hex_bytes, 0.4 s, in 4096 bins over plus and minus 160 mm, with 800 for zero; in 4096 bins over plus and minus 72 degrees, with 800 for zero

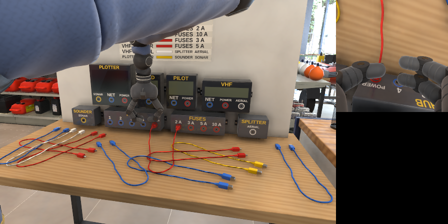R -99 334 1008, 0 99 10, -100 0 3, 19, tips 0 -22 159, 15 20 160, -15 20 160. Base. Camera 413, 0 28 96, 100 0 0

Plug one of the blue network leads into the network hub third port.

A3CBE77767AD7FE448E398008008008007F1800800800800800800800
